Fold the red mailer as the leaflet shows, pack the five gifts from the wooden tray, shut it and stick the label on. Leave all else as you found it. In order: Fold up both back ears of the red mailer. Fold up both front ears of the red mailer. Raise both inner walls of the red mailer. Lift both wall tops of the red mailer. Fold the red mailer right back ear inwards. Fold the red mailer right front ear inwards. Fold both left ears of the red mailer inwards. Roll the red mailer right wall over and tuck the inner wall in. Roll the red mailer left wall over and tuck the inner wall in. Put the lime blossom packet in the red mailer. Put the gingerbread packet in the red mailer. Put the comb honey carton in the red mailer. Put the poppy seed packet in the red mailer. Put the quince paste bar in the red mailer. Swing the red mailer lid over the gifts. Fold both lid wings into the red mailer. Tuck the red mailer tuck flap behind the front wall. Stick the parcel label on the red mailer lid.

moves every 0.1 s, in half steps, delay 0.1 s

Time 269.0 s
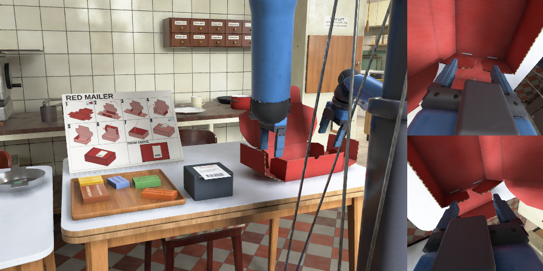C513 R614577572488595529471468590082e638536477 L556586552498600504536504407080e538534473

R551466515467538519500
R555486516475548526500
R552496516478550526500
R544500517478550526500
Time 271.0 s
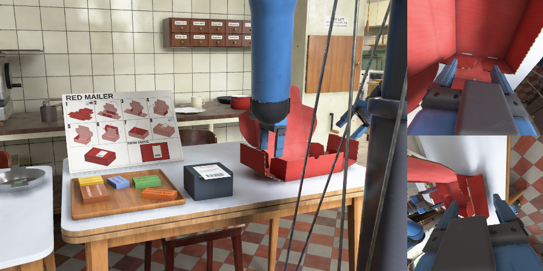C513 R634577587432573494569567527082e649527516 L556586552498600504536504407080e538533473

L496534499491500495482
L497536497
L498536493
L499536492
L497528495
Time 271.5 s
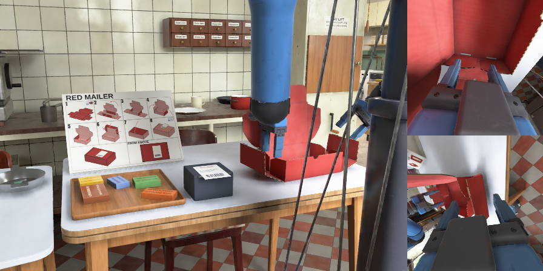C513 R634577588432573494569567527082e649527516 L557587551499600502536502407060e538534473

hold
hold
hold
hold
R493502505497496500512
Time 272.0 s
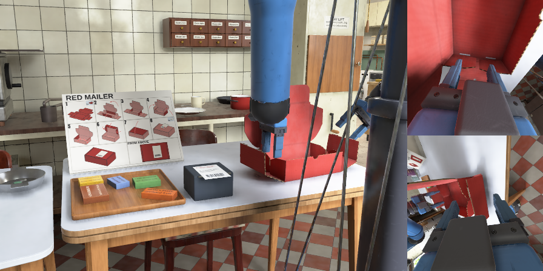C513 R633577588432573494569567527082e649527516 L557587551499600502536502407060e538534473

R485510505497490500500
R469536502496492505500
R456562496495498509500
R451568489
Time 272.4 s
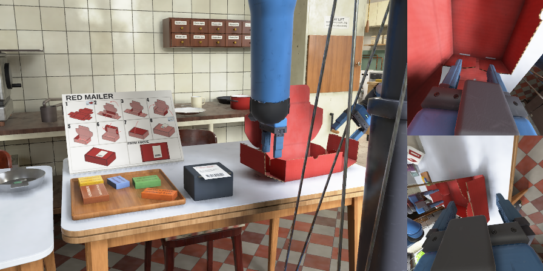C513 R629583588430571489566569529094e649526519 L557587551499600501536502407060e538534473

R452562485
R456540483
R464514487
R474490490499500502500
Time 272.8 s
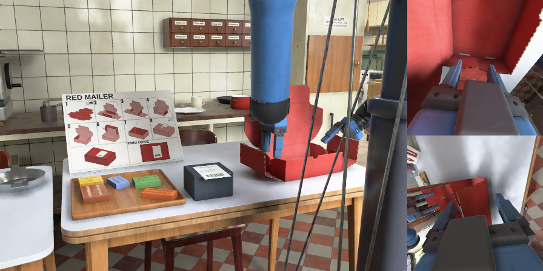C513 R619593584429570489565571529094e646527517 L557587551499600501536502407060e538534473

R481472494498500506500
R481464494496500510500
R477462493492500515500
R473464492490500520500
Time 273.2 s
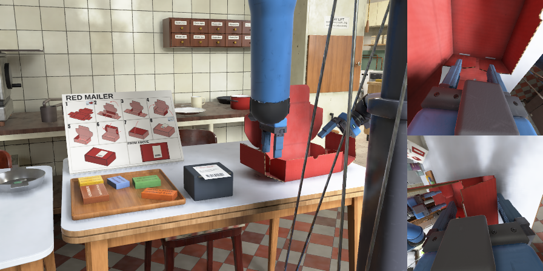C513 R614587582425566488561574527094e644529514 L557587551499600501536501407061e538534473

R473468492489500525500
R474474493489500525500
R475484492488500526500
R484504497486500528500
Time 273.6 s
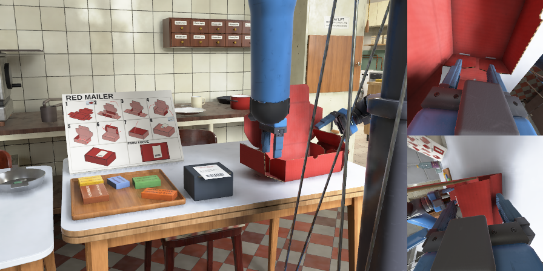C513 R609580580415550483547586521094e644529514 L557587551499600501536501407060e538534473

R496524502486500528500
R499522504491500519500
R497512503496500507500
hold
